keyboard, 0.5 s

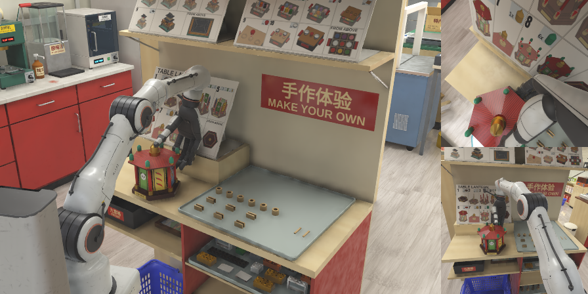R -199 693 1563, -50 64 -58, 26 75 61, 136, tips 22 -16 175, 30 147 178, 5 150 178, -17 150 173, -40 147 146. Base. Camera 831, 0 39 92, 100 0 0

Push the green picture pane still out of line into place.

> a2 r1 w1 q1
